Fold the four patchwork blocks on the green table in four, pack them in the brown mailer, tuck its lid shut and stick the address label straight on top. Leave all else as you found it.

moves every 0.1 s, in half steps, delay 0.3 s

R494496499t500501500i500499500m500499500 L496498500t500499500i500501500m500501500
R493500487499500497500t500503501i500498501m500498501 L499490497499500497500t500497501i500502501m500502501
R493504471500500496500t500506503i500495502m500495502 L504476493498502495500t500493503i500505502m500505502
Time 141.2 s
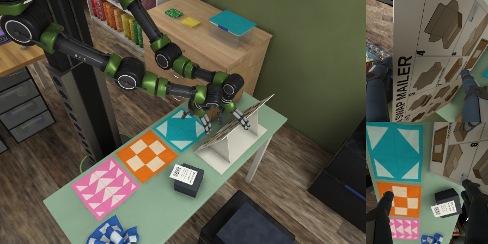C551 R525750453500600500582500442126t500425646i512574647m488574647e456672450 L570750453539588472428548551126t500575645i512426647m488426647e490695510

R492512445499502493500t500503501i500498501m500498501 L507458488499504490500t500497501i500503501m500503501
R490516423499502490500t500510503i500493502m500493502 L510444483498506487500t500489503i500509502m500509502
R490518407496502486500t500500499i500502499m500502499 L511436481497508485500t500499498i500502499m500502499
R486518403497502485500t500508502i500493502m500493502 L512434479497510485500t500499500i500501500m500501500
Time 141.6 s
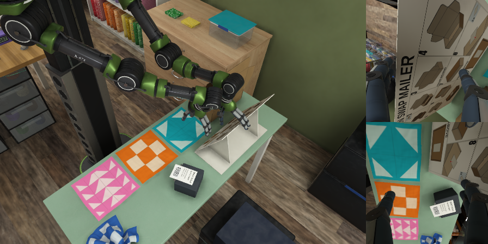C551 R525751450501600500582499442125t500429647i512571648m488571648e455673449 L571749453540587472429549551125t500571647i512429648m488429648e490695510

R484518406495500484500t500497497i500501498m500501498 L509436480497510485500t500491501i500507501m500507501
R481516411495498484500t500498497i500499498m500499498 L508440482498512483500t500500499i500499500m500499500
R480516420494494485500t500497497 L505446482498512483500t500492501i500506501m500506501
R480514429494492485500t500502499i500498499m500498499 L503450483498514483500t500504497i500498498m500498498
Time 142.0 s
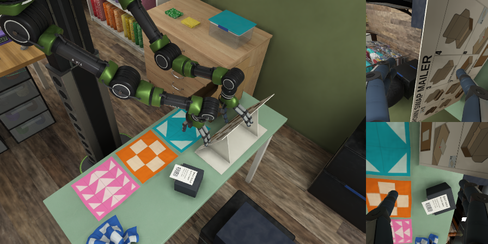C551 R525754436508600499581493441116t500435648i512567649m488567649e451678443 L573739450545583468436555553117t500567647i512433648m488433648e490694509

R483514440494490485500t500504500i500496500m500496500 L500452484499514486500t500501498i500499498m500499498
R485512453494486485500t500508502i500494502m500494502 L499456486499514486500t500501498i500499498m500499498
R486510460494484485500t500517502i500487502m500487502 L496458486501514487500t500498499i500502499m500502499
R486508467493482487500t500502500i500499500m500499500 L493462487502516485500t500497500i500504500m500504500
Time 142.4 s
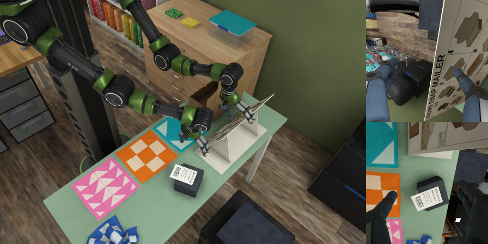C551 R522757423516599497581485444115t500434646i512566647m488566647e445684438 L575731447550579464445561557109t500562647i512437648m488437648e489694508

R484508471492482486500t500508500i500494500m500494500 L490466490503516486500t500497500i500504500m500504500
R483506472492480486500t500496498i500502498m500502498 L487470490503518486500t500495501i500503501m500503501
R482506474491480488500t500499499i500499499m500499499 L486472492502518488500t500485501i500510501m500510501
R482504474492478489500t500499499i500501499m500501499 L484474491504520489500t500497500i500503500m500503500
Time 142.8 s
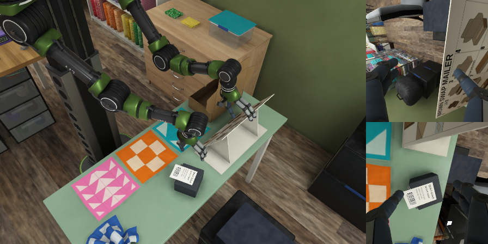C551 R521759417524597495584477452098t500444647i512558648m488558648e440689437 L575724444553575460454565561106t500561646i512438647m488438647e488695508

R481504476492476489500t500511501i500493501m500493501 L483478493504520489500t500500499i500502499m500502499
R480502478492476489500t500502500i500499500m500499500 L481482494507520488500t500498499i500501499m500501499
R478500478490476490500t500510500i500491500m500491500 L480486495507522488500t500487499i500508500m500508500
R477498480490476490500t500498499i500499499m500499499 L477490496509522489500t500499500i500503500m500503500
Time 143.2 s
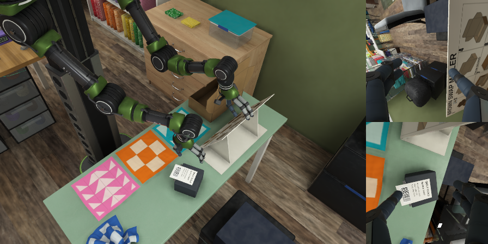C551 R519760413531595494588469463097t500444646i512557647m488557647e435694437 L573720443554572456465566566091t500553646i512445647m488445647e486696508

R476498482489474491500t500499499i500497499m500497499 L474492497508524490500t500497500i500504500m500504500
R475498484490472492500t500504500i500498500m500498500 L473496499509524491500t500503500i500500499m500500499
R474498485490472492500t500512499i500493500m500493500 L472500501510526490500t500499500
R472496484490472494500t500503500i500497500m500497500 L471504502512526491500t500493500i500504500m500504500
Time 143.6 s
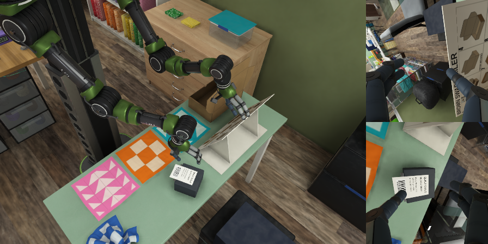C551 R516760409537593495590462477084t500450646i512551647m488551647e430699437 L570718442553571453478565572082t500548646i512449647m488449647e483698508

R471494486490470494500t500509499i500490500m500490500 L469508503512526491500t500498500i500502500m500502500
R470494488489470496500t500497500i500497500m500497500 L468512505514528492500t500491499i500508500m500508500
R469492490489468496500t500498500 L466516508516528493500t500501500i500504500m500504500
R466492490488468498500t500498500i500499500m500499500 L465518510517530494500t500494499i500505500m500505500
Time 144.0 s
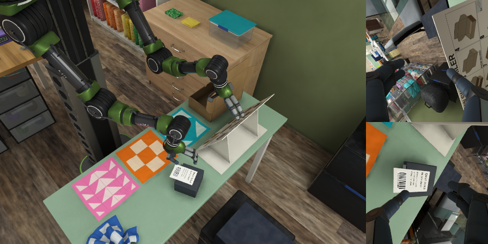C551 R512760406542591496591458493074t500456646i512547647m488547647e424703438 L566718442549571450492562578077t500545646i512451646m488451646e480701509

R464492491487468499500 L463522514517530494500t500501500
R463492493487468499500i500499500m500499500 L460524514519530495500t500499500i500501500m500501500
R460490494486466501500t500503500i500498500m500498500 L459528516520530493500t500499500i500501500m500501500
R460488494487466502500t500510499i500493499m500493499 L458532518522532494500t500494500i500504500m500504500
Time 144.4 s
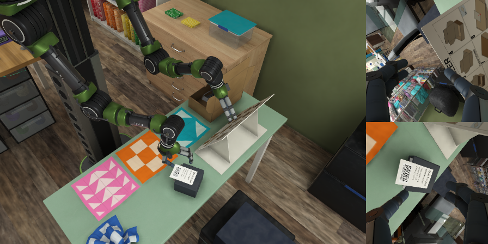C551 R507759404544590498589456511070t500456645i512543647m488543647e419706439 L560721442544573448507555583068t500541645i512456646m488456646e477703511

R457488494486466504500t500502500i500498500m500498500 L459536521524534495500t500498500i500502500m500502500
R456488494485466506500t500512499i500491499m500491499 L457538524525534496500t500490499i500509500m500509500
R453488494484464507500t500500501i500498500m500498500 L457542528527536497500t500499500i500504500m500504500
R452486496485464510500t500506500i500496500m500496500 L455542532529536498500t500493500i500505500m500505500
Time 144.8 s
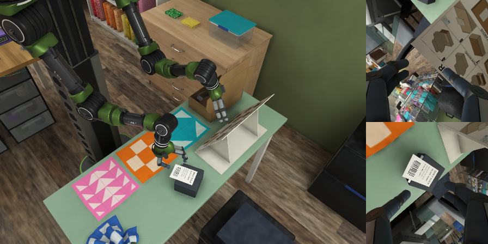C551 R502758403544590499586458531061t500462645i512539646m488539646e413710441 L554726445538578450523545586063t500538645i512459646m488459646e472707514

R449484497485464510500t500499500 L453546535529538498500t500488498i500509499m500509499
R447484496484464512500i500499500m500499500 L453548538531538499500t500498500i500502500m500502500
R450484495487468511500t500501500i500499500m500499500 L456546537528534499500t500504500i500501500m500501500
R456486496487472511500t500500501i500499500m500499500 L464538532525528500500
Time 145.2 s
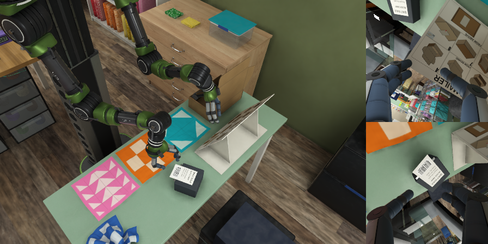C551 R494756402540592501579465550052t500466645i512535646m488535646e407712443 L547733449530584455541531586052t500533645i512464646m488464646e467710517

R470490497491482509500 L475528525518520501500t500504501
Rt500499500
R493498501499496502500
Rm500499500
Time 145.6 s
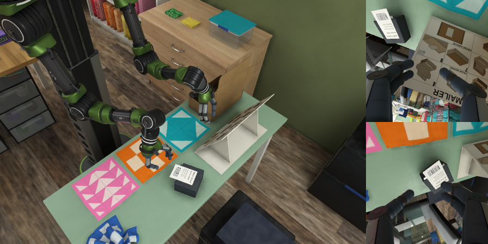C551 R487753401535594500571474566051t500466646i512534646m488534646e402714445 L541740455522590463556519581049t500533645i512467646m488467646e462712521

hold
hold
hold
hold
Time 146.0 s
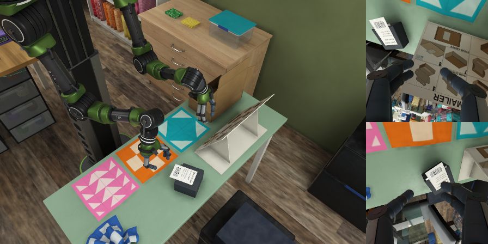C551 R486753401533594500569475568051t500466645i512534646m488533646e401715446 L540742456521592465559516579050t500534646i512467646m488467646e461713522

R496498503 L496496503
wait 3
B499500499
B490503491
B475507479
R494494506 B460512467
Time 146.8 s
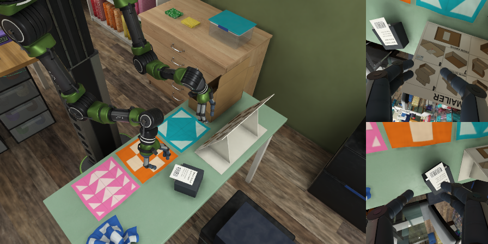C551 R485753401533594500569475568051t500466645i512534646m488533646e401715446 L539741456521591465559517579050t500534646i512467646m488467646e461713522

B452514460
B450515457
B454514462
B466510471
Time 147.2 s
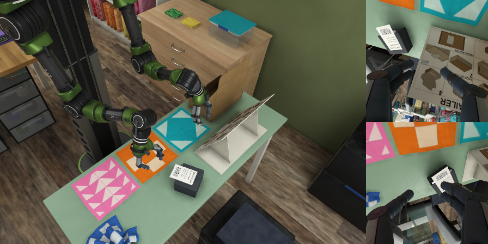C551 R474754402533594499573475564051t500466645i512534646m488533646e391715453 L532742454518592465563516576050t500534646i512467646m488467646e455713526

B483505485
hold
hold
hold
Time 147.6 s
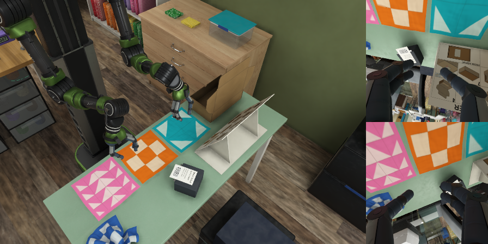C551 R447752413533594494579475556051t500465645i512534646m488533646e373715469 L510740458516591462571516569050t500534646i512467646m488467646e445713534

L494496503
hold
hold
hold
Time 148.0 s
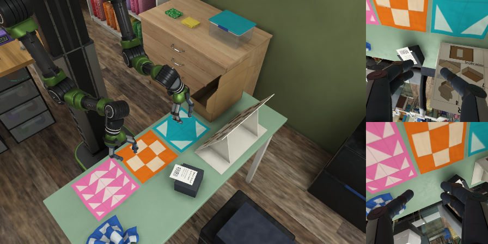C551 R449754410533594495580475555051t500465645i512534646m488533646e372715469 L512742455514592463571517568050t500534646i512467646m488467646e445713534

hold
hold
hold
hold
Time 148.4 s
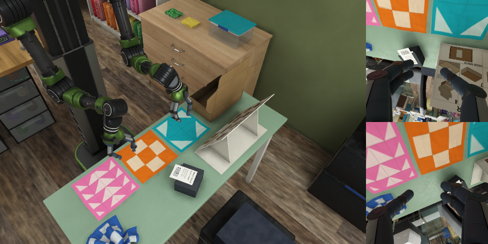C551 R447753412533594494580475555051t500465645i512534646m488533646e372715470 L510741457515591462571517568050t500534646i512467646m488467646e444713535

hold
hold
R499500502 L499500502
R500512500e504512497 L500512500e502512497
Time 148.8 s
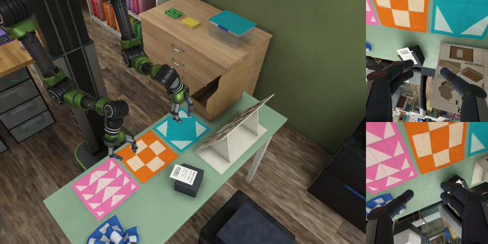C551 R448753411533594495580475555051t500465645i512534646m488533646e372715469 L511741456515592463571517568050t500534646i512467646m488467646e444713534

R500530500e504530497 L500530500e502530497
R497548501e501546498 L499548502e501546498
R497560501e500554500 L499560502e500554500
R499564502e500556500 L499564502e500556500
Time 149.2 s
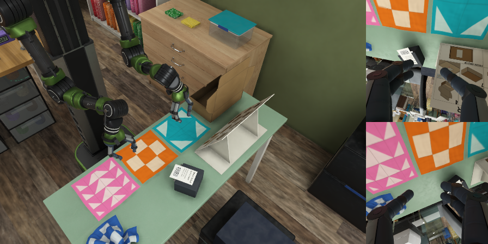C551 R448753412533594494580475555051t500465645i512534646m488533646e372715470 L510742456515591462571517568050t500534646i512467646m488467646e444713534

R499560502e501556498 L497560501e501556498
R499546502e504554497 L497546501e502554497
hold
L499508502
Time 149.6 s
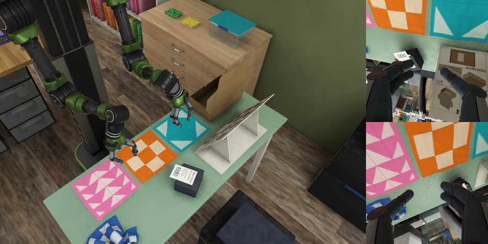C551 R448762411533594495580475555051t500465645i512534646m488533646e372723470 L510750456515591462571516568050t500534646i512467646m488467646e444721535

hold
hold
R501500503499492502500 L497504501501506498500
R503504502498484503500 L494508499504514497500
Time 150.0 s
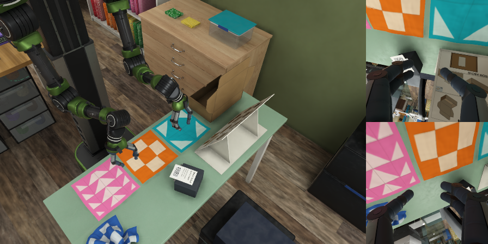C551 R448768411533594494580475555051t500465645i512534646m488533646e372730469 L510756456515591462571517568050t500534646i512467646m488467646e444728534

R509506500495474504500 L491512495506524497500
R512508500495466504500t500501500 L490516492509530496500t500499500
R513508501494460506500t500504500i500497500m500497500 L489518491509536496500i500501500m500501500
R512510502494458506500t500501500i500500501m500500501 L489520491509538496500
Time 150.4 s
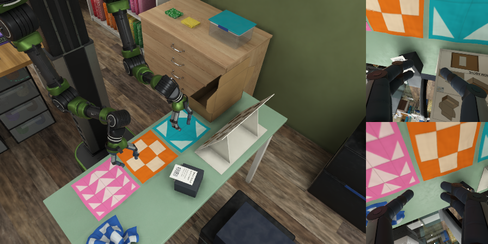C551 R448768412532595496577477559051t500465645i512534646m488533646e372730469 L510757456514592463574515565050t500534646i512467646m488467646e444728535

R512510502493458508500i500499500m500500501 L489520491509538496500
R512510502493458508500m500501500 L489520491509538496500t500499500
R515510502492458507500 L489520491510538494500t500499500
R515510502493456505500 L489520491510538494500t500500499
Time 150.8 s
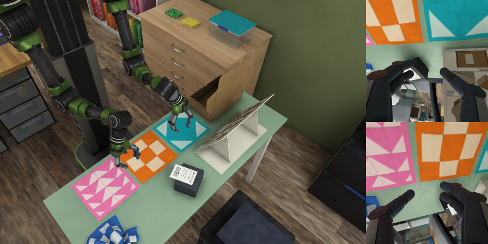C551 R450770411530596499564481575048t500467645i512533647m488532647e373730470 L508760454509593465586511551049t500534646i512467646m488467646e443728535

R515510502493456505500 L487518490510538494500t500501500
R513508501494456506500m500499500 L488518489509538496500t500501500
R513508501494458506500 L488518489509538496500t500500501
R513508501493458508500 L490520490510538494500t500499500
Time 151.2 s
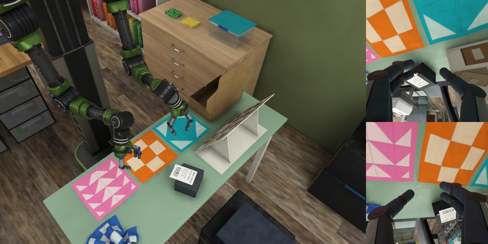C551 R453772412526597502545486588049t500467645i512532646m488533647e373729470 L507763453504595470595506532048t500533645i512468646m488468646e443729536

R514510503493458508500 L489520491510538494500
R514510503493458508500t500501500i500499500m500499500 L489518491510538494500
R515510502494458506500 L489518491509538496500i500501500m500501500
R513510501493458505500 L487518490509538496500
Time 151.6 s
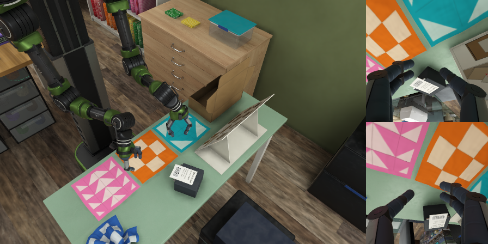C551 R455773412521598505524490597049t500467645i512532646m488532647e374729470 L505767451501597474599502512049t500533646i512468646m488468646e443729536

R513508501493456505500 L488520489509538496500
R515508502493456505500 L488520489510538494500
R515510502494456506500 L487520490510538494500
R515510502494458506500 L487518490510538494500
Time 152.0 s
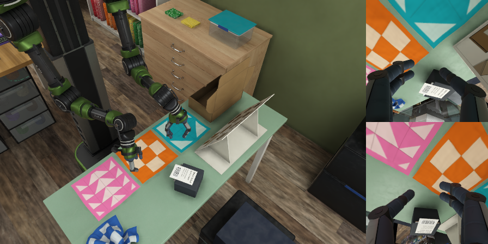C551 R457775412516599506501494600047t500467645i512532646m488531647e374729469 L503770450498598480600500491047t500533645i512468646m488468646e442729536

R515510502494458506500 L489518491509538496500
R514508503494458506500t500501500m500499500 L489520491509538496500
R514508503493458508500 L489520491509538496500t500496499i500503500m500503500
R514510503492456507500 L487520490509538496500t500499500i500500501m500500501
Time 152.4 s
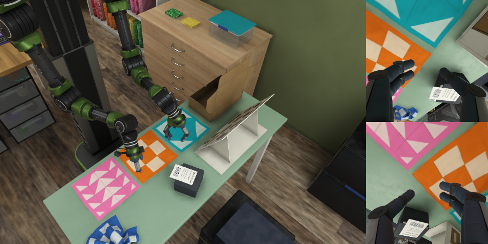C551 R460777412511599506477497597047t500467645i512531646m488531647e375729469 L502773448498599486595498470047t500533645i512468646m488468646e442729535

R514510503493456505500 L487520490510538494500i500501500m500501500
R513510501494458506500 L487518490510538494500
R512508502494460506500 L487518490509536496500
R511506501494464506500i500499500 L489516491509532496500
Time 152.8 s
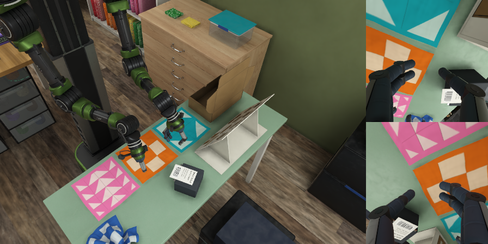C551 R462779412505600504455499589046t500468645i512531646m488531647e376728469 L500777446498600492587498451045t500531645i512469647m488469647e442728534

R511506501495468504500 L490514492506528497500
R508504502496476503500 L494510494505522498500
R505502503497484501500 L495506497503514499500
R501500503
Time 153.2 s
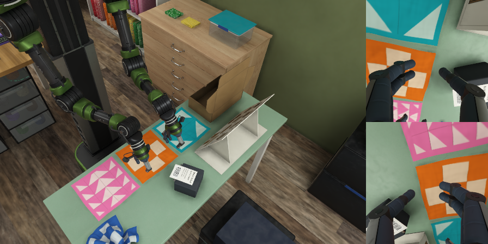C551 R464780412501600501437500577046t500468645i512531646m488531647e377728468 L498780445499600498576499435045t500532645i512470646m488470646e443728533

R499500502
hold
L499498502
hold
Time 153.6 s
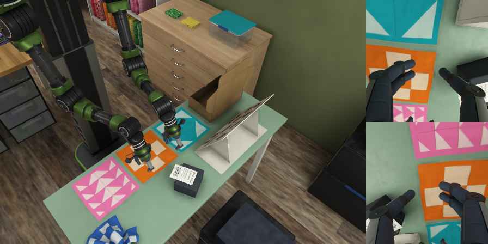C551 R465781412500600500430500571046t500468645i512531646m488531647e378728468 L498781444500600500570500429045t500532645i512470646m488470646e443728532

R496506500t500502500i500499500m500498500 L497506501t500498500i500501500m500501500
R490518497t500506499i500495499m500495499 L495518497t500494499i500505500m500505500
R485538494t500501500i500499500m500499500 L490538494t500498500i500501500m500501500
R480556491t500510498i500492499m500492499 L487556490t500489497i500508498m500508498
R480570491t500502500i500498500m500497500 L487570490t500498500i500503500m500503500
R483578493t500501500i500499500m500499500 L490578492t500494499i500505499m500505499
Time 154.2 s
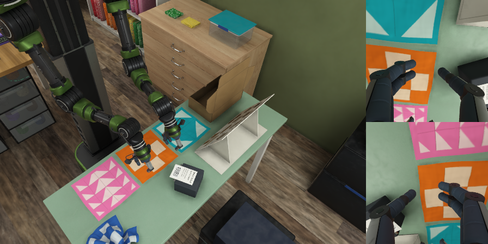C551 R465782412500600500430500571040t500471645i512528646m488528646e377728468 L497783444499600500570500429039t500528645i512472646m488472646e443728532

R490574497500500500500t500509498i500493499m500492499 L493574496t500486496i500512497m500512497
R494562499t500500501i500499501m500499501 L496562500t500498500i500502500m500502500
R497542501t500505499i500496499m500496499 L497542501t500505502i500497502m500497502
Rt500495502i500502501m500503501
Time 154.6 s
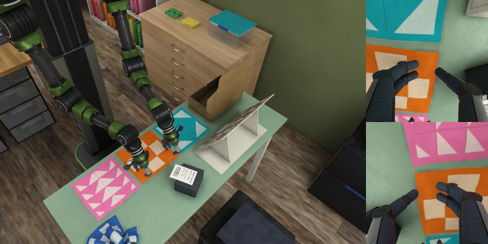C551 R462794410500600500430500571034t500475645i512526646m488525646e376728468 L496794442499600500570501429029t500523644i512477645m488477645e443727531

Rt500497501
L499500502
hold
hold
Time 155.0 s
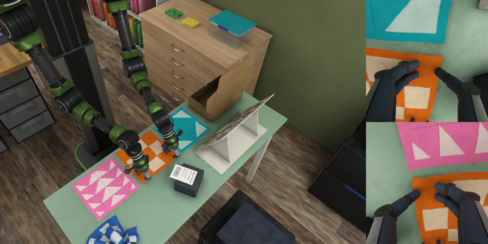C551 R462801410500600500430500571028t500477645i512523646m488522646e377728467 L495801442499600500570500429030t500524645i512477647m488477647e444726530

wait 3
L502498501
hold
hold
L499500502
hold
hold
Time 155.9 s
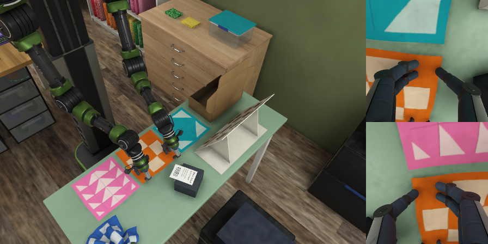C551 R462801410500600500430500571031t500475646i512524647m488524647e377728467 L496801442500600500570500429031t500525645i512476647m488476647e444726529

R499500502
R499504502 L497502501
R499506502 L499504502
R497506501
R497506501 L499502502
R497506501 L499502502
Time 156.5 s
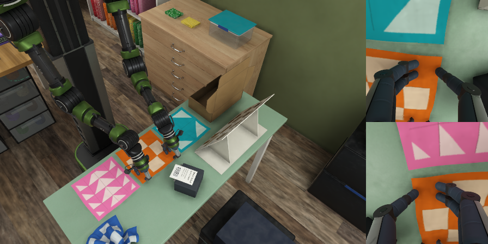C551 R462801410500600500430500571031t500475646i512524647m488524647e377728467 L496801442500600500570500429031t500525645i512476647m488476647e444726529

R499508502
R499508502 L499502502
hold
R499506502 L500502500
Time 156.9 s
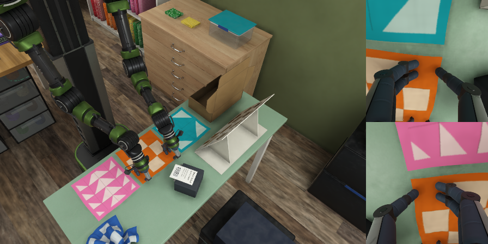C551 R462802410500600500430500571032t500475646i512524647m488524647e377728467 L496802442499600500570500429031t500525645i512476647m488476647e444726529

L500502500
Rt500499500
hold
hold
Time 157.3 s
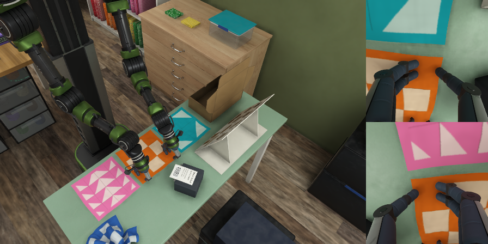C551 R462802410500600500430500571032t500476646i512524646m488524647e377728467 L496802442500600500570500429031t500525645i512476647m488476647e444726529

hold
R497504501 L499504502
Li500500499m500500499
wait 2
R499506502
Rt500503500i500498500m500498500 Lt500498500i500501500m500501500
Rt500508498i500494499m500494499 L499504502t500491498i500506499m500506499
R496504503t500513496i500490497m500490497 Lt500485495i500511497m500511497
R496504503t500511496i500490497m500490497 Lt500485495i500512497m500512497
Rt500495501i500503501m500503501 L499504502t500493498i500507499m500507499
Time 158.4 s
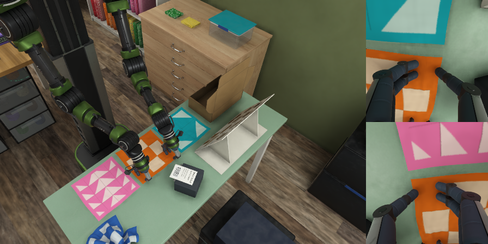C551 R462802410500600500430500571032t500475645i512524646m488524647e377727467 L496802442500600500570500429031t500524645i512476646m488476646e444726529

R499498502t500491503i500508503m500508503 L499498502t500500501i500502501m500502501
Rt500491503i500510503m500510503 Lt500501502i500501501m500501501
Ri500508503m500508503 Lt500500501
Rt500497501i500506502m500506502 Lt500498500i500502500m500502500
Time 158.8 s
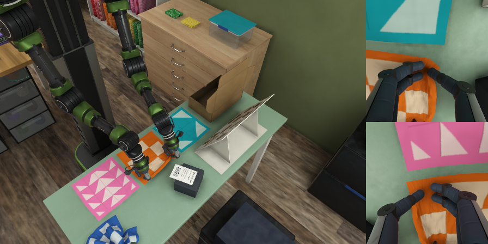C551 R462803410500600500430500571013t500486642i512516644m488516644e377728467 L496803442500600500570500429005t500509640i512487643m488487643e444726529

Ri500505502m500505502 Li500503500m500503500
R496504503 Li500502500m500502500
Ri500504501m500504501 Lt500500501
Lt500502502i500499501m500499501
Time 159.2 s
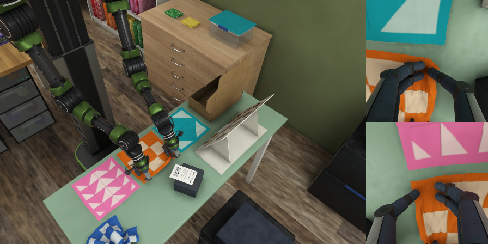C551 R462802410500600500430500571029t500477645i512523647m488523647e377728467 L496803442500600500570500429005t500510642i512488644m488488644e444726529

Rm500503500 Lt500503502i500498501m500498501
Ri500502500
Rm500502500 Lt500502501i500498501m500498501
Rm500501500 Lt500502501
Li500498501m500498501
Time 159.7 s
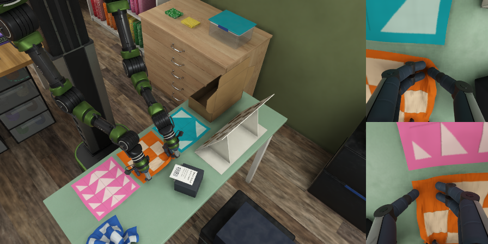C551 R462802410500600500430500571031t500476646i512524647m488524647e377728467 L496803442500600500570500429004t500511644i512489645m488489645e444726529

Ri500501501
Rt500503500i500498500m500498500 Lt500502501i500498501m500498501
Rt500505498i500497499m500497499 L499502502
R497506501t500502500i500497500m500498500 L499504502t500503501i500498501m500498501
Rt500504499i500497499m500497499 Lt500503501i500498501m500497501
Rt500509497i500493498m500493498 Lt500504501
Rt500514495i500489497m500489497 Li500497501
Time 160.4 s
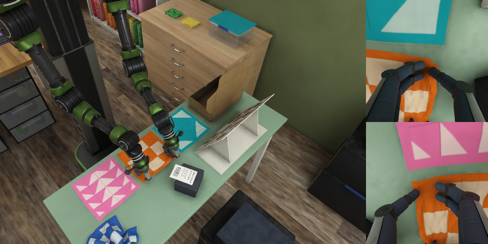C551 R462802410500600500430500571028t500478645i512522646m488523646e377728467 L496802442500600500570500429007t500512644i512488645m488488646e444726529

Rt500510496i500491498m500491498 Lt500504501m500497501
R499502502t500504500i500496500m500496500 Lt500504502i500497502m500496502
R499502502t500498502i500500501m500500501 Lt500504502i500496502
R499504502t500496503i500502502m500502502 L496504503t500504502
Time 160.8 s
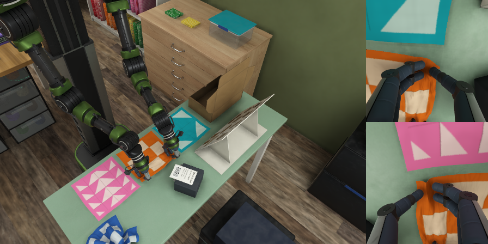C551 R462803410500600500430500571012t500487642i512516644m488517644e377728467 L496802442500600500570500429008t500513645i512488646m488488646e444726529

L496504503t500504501
Rt500497502i500503502m500503502 Lm500497501
Lt500502501
Rt500496502i500503502 L499504502
